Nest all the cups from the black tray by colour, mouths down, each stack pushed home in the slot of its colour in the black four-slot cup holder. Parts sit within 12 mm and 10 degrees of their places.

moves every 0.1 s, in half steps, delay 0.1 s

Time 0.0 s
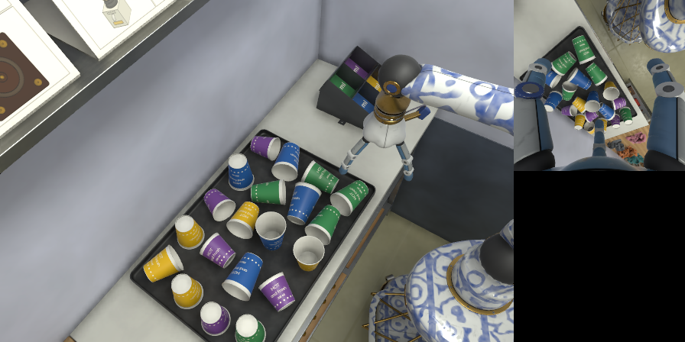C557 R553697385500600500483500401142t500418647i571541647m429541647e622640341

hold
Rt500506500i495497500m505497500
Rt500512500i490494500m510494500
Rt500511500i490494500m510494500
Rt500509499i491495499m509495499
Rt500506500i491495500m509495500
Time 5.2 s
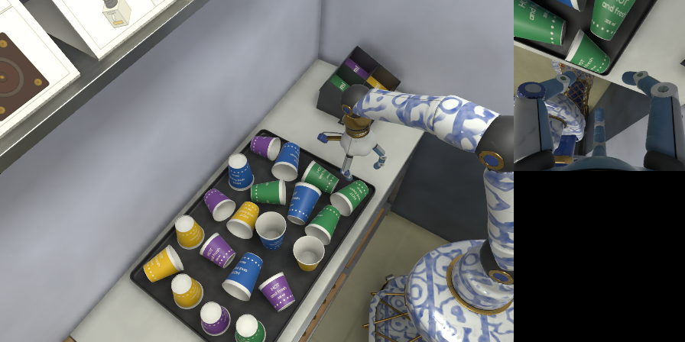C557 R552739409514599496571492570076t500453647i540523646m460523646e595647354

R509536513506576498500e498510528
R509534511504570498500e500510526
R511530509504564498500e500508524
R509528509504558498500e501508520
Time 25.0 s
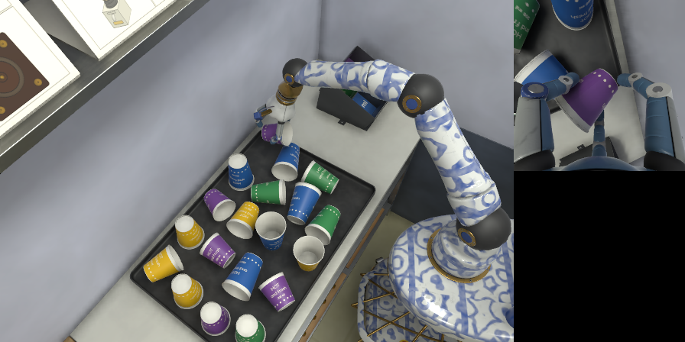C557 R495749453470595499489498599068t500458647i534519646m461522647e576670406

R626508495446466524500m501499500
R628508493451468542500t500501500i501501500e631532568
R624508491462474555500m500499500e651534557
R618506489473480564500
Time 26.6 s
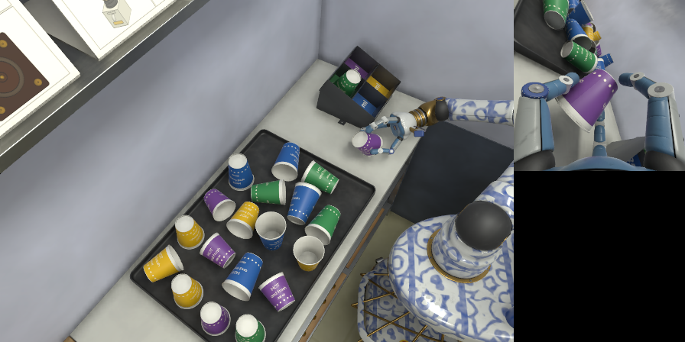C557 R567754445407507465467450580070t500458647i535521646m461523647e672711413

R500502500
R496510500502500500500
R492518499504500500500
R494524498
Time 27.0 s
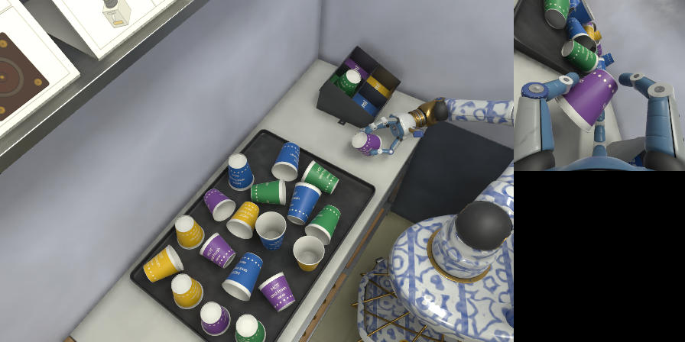C557 R567755445407507465467449579070t500458647i535521646m461523647e672711413

R498528498
R500524500
R502516502
R510512503
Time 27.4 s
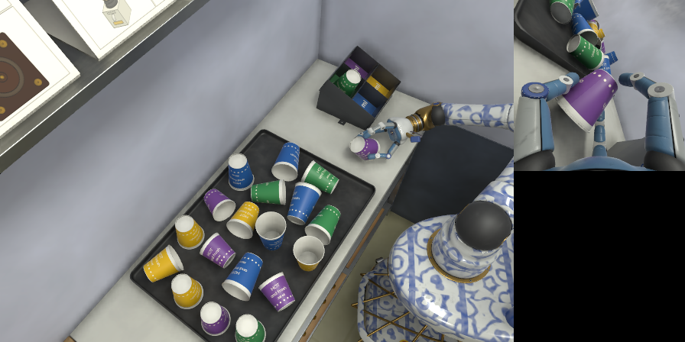C557 R566760445407507465466449579070t500458647i535521646m461523647e671714415

R519512507
R523514508
R525514508
R525512508t500500499
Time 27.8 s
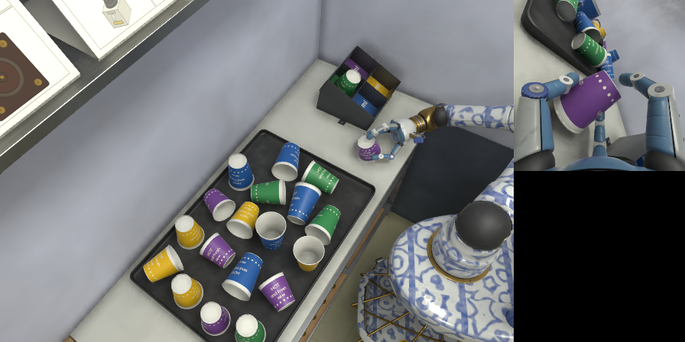C557 R570763446407507465467449579070t500458647i535521646m461524647e672716414

R521512508t500499500m499500500
R512510505t500498500i501501500m499501500
R504506502t500498500i502501500m498502500
Rt500497500i503502500m497502500
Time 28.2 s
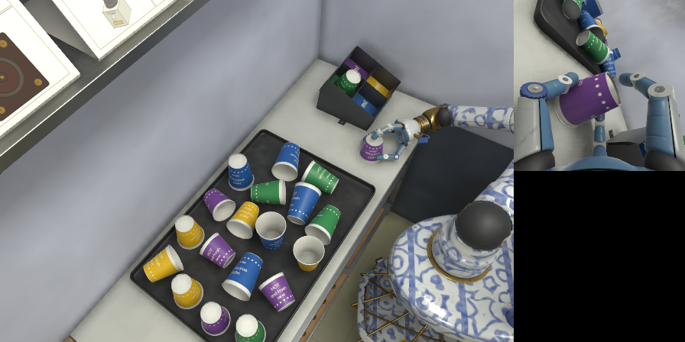C557 R574765448407507465467449579071t500456647i536521646m460524647e673717414

Rt500494500i507504500m495503500
Rt500489500i511506500m490504500
Rt500490500i510506500
Ri507504500m495501500
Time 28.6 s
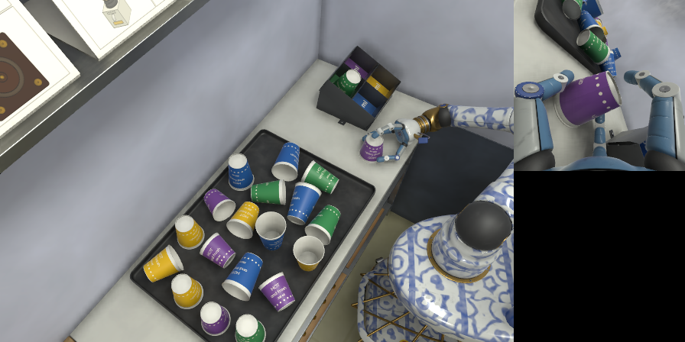C557 R574766448407507465467449579089t500448647i544526646m453528647e673718414

Rm499500500
Rt500502500i499499500m501499500
Rt500503500i497498500m502499500
Rt500506500i492495500m507496500
Rt500501500i499499500m502499500
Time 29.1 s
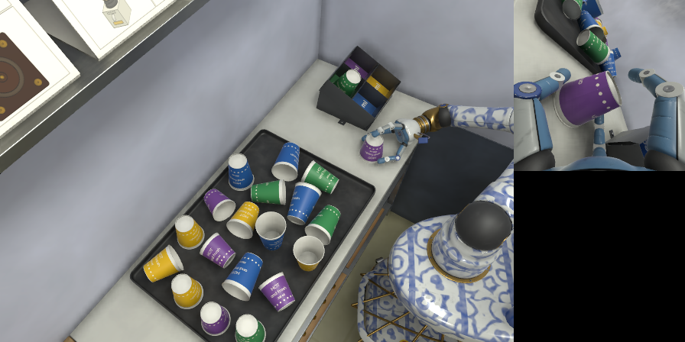C557 R574766448407507465467449579094t500446647i547527646m451528647e673718414

Ri498499500m501499500
R498498500505500490500i501501500m499501500
R496494500510500477500t500497500i503502500m498501500
R494490498517500457500t500497500i505503500m497502500
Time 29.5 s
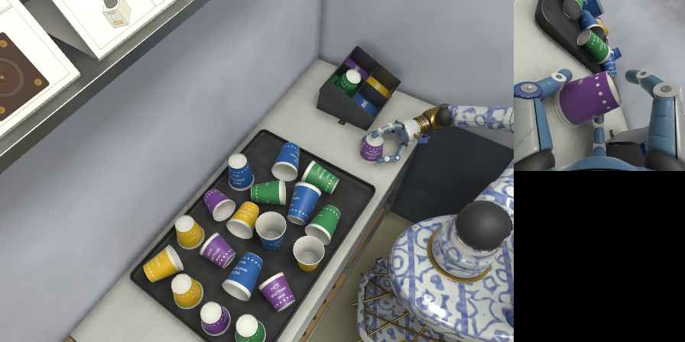C557 R574766448407510465465449578088t500447647i544525646m454526647e672716414

R492488499523500436500t500497500
R490484499530498420500
R490484499532498413500
R492484499534498411500
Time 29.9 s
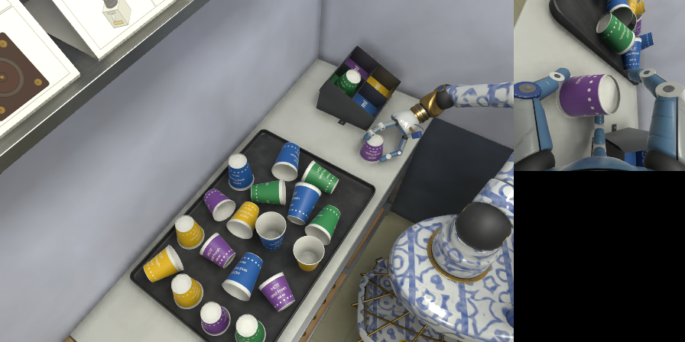C557 R572765447421553470444456571096t500444647i548528647m452528647e662687412

R494482500534500411500t500503500i498499500m501499500
R494480502532500415500t500509500i493496500m506496500e337396442
R496480502530498422500t500512500i489494500m510494500e360436452
R498484504524498440500t500510500i490494500m510494500
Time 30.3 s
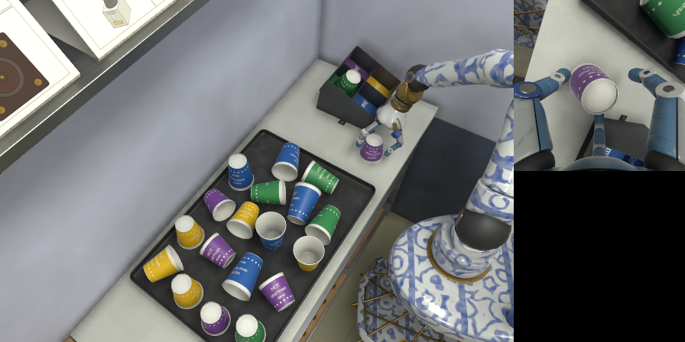C557 R572763447469594487424483563091t500447647i547527646m453527647e629657401

R498488502515500461500t500511500i490494500m510494500
R500494502508500477500t500512500i490494500m511494500
Rt500501500i498499500m502499500
Rt500505499i493496499m507496499
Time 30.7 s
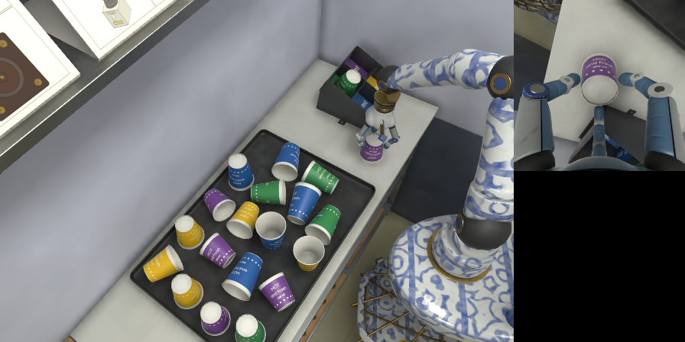C557 R573761448500600499421500562062t500462647i534520647m465520647e614652396

Rt500504500i497498500m504498500
Rt500503499m504498499
Rt500505499i494496499m507496498
R500502500t500508497i489494496m511494496
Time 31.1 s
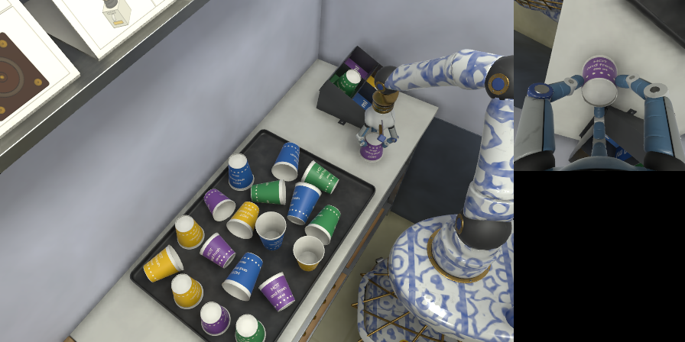C557 R573761448501600500421501561053t500465646i530518647m470517647e614652396

Rt500509498
hold
Ri491495497
Rt500507498
hold
R500488500t500505499i493496498m507495498
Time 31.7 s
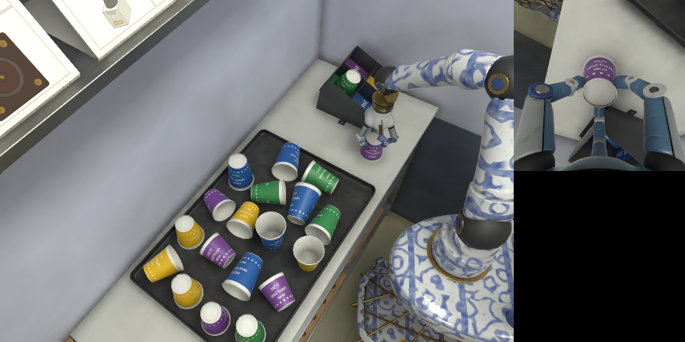C557 R573761448501600500421501561049t500467646i528517646m472516646e614652396

R500464502500502502500i494496498m506496498
R503428516500508504500t500504499m505496499
R507388542503520508500i495497499m505497499
R513368569505534514500t500504499
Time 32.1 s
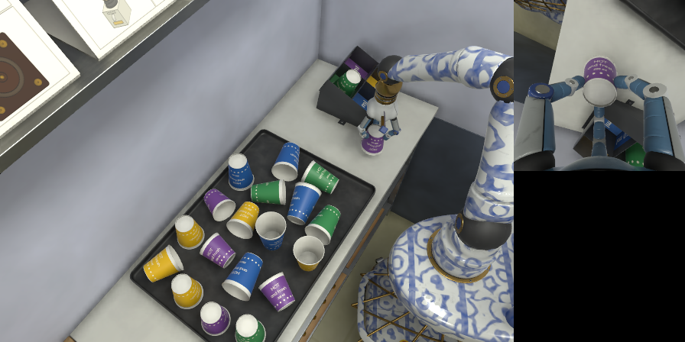C557 R573750451499600500424499565049t500467646i528516646m472516646e614650392

R519374599505548520500t500503499i496498499
R523392619504558526500m504498499
R524414631504562528500e522532559
R524434635504564528500e519544573
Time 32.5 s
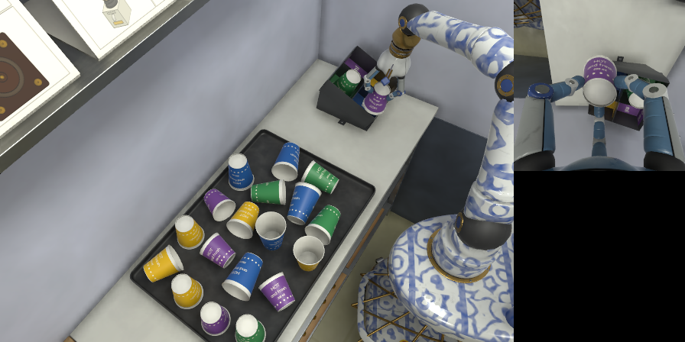C557 R577725472485599506453487587049t500467646i528516646m472516646e617650392

R523456645504566530500e510558583
R515486643504562528500e500570586
R504522632504554524500
R493544601503540518500
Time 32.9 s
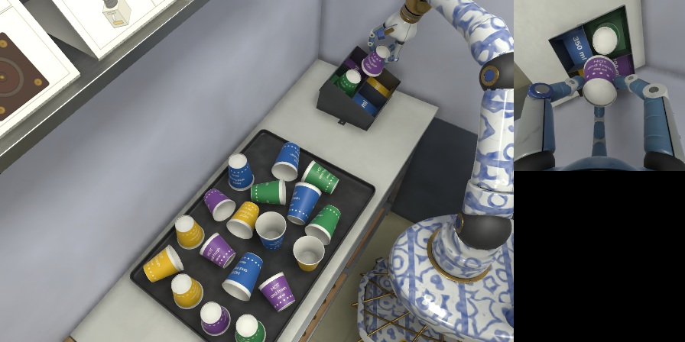C557 R580718501471594517499482598049t500467646i528516646m472516646e619662410

R488548561503522512500
R490534529
R493518511502504502500
hold
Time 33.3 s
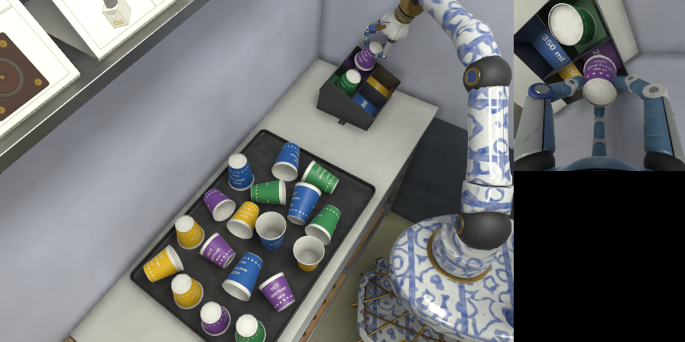C557 R578726513467592522514482597049t500467646i528516646m472516646e617673420

R500500500502500500500
hold
hold
R498500500496512502500
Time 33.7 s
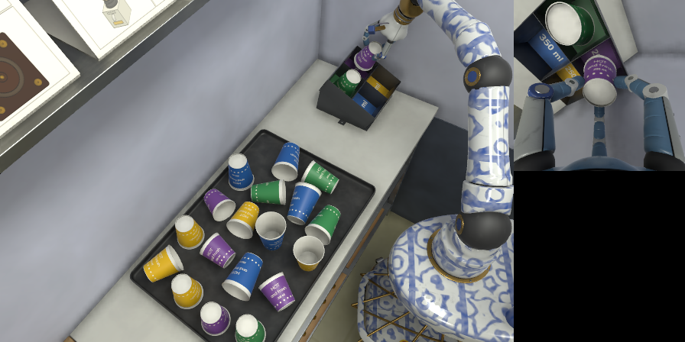C557 R578726513467592523514481597049t500467646i528516646m472516646e617673420

R498502500492520507500
R494514504490520507500
R491530509492518505500
R485546511496510502500i497498499m503497499
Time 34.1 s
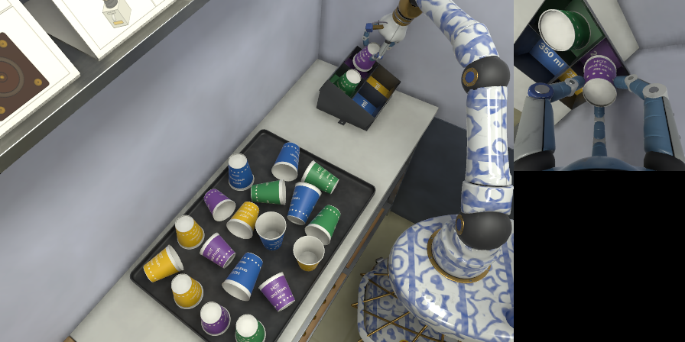C557 R577728514467592522527487596049t500467646i528516646m472516646e616673420

R481554511
R481552513
R483548513t500502499i498499499m502498499
R487534509t500501500i499500500m501499500
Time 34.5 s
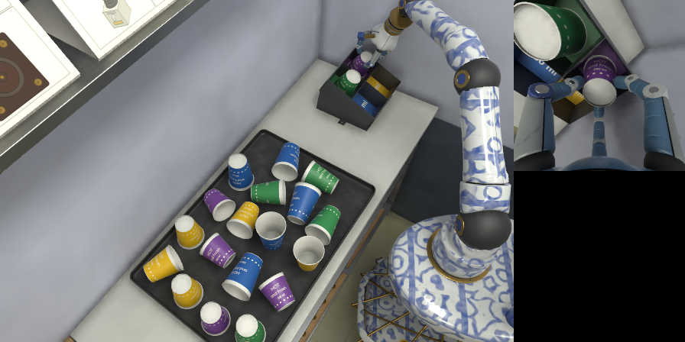C557 R573739516467592522530489595049t500467646i528516646m472516646e614678424

R490524505t500499500i501500500m500501500
R494512502t500499500i501501500m499501500
R498508502t500498500i502501500m498501500
Rt500497500i502501500m498501500
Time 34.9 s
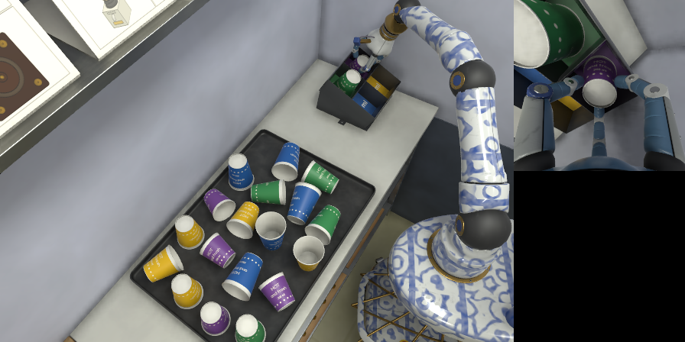C557 R572743518467592522530488595052t500466646i529517646m470517646e613680425

Rt500495500i505503500m496503500
Rt500495500m496503500
hold
R500496500i502501500m498501500
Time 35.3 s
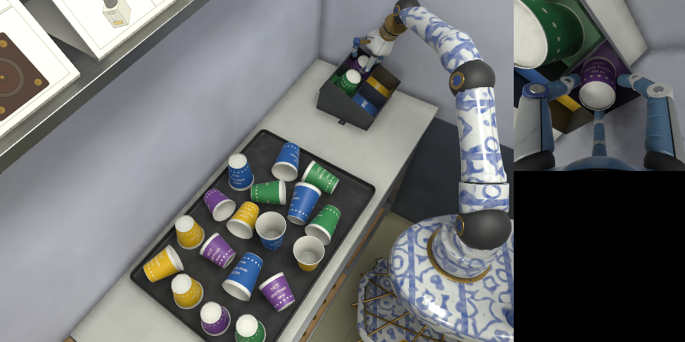C557 R572744518467592522530488595062t500460646i534520646m467519646e613681425

R506478496i501501501
R513456485
R515434461498496500500
R507424435498490498500
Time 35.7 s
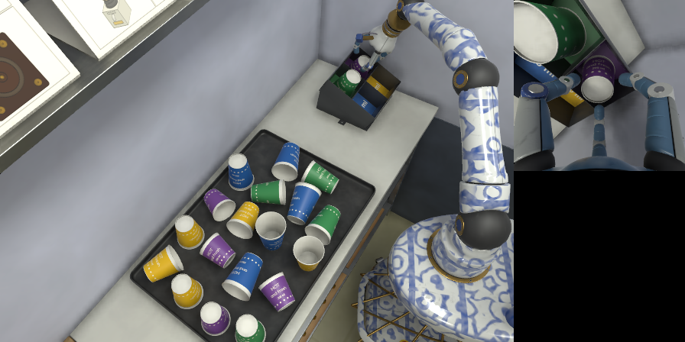C557 R573738515466592522529488595065t500460646i535521647m465520646e614678424

R483442405496480496500e517426437
R457470381496472494500t500497501i503501500m497502501e509426429
R440492368493468492500t500494501i505502500m495503501e499434428
R432502365493468492500m495503500
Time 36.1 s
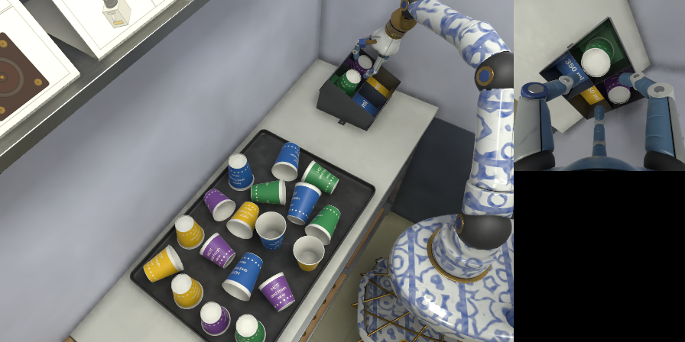C557 R568728494467593515514489598068t500458647i536521647m464521647e617663411

R430506363493466492500t500497500
R430508361493466492500
R430508361493466492500
R428508363495466492500
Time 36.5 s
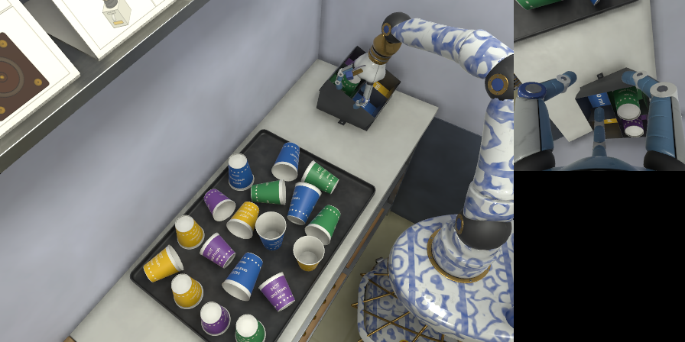C557 R554730465470595505490491599076t500454647i540523647m460523647e613651395

R428506363497466492500e482476447
R427506359497466492500
R430508363497466492500
R428508363497466492500
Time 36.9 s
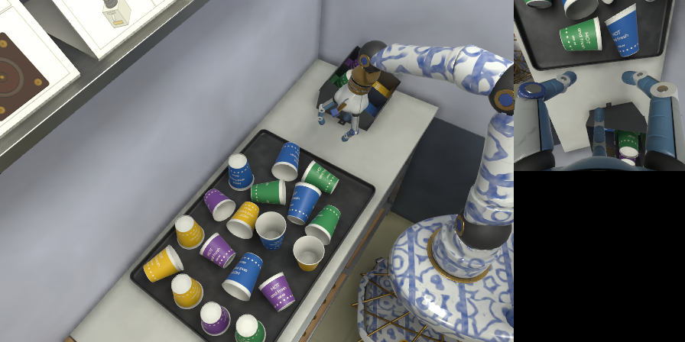C557 R539731435475597498466493594076t500454647i540523647m460523646e609646383

R428508361497466492500
R428508363499466492500
R428506361502466494500
R428508363502468494500e468506502
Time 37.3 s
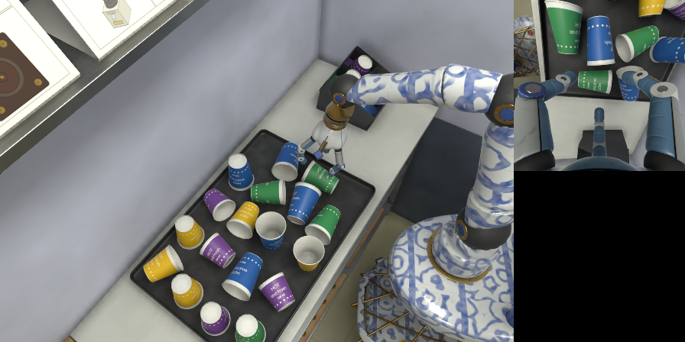C557 R524733406483598493444496582076t500454647i540523647m460523646e603644375

R428508363502468494500
R428508365502468494500
R430508361502468494500
R428508361504468496500
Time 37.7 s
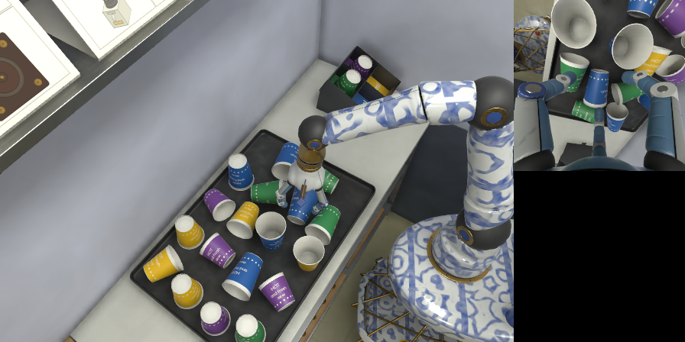C557 R509735377490599492426498567076t500454647i540523647m460523646e594646376

R428508363504468496500
R430508363504468496500e401544491
R430508363506468498500e396552476
R428508361506470498500
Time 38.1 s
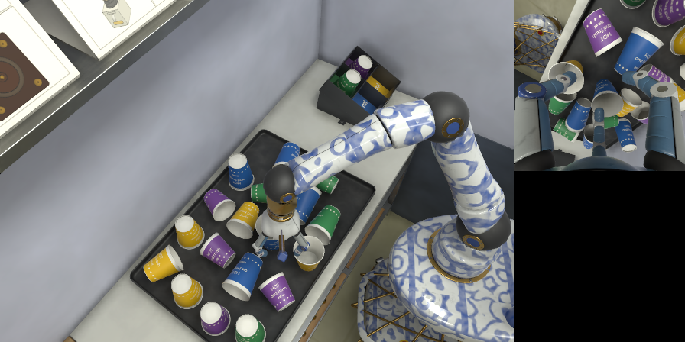C557 R495737347496600494412500547076t500454647i540523647m460523646e575653376

R427508359506468498500
R430510365506468500500
R437514376506472500500
R446520396506478502500
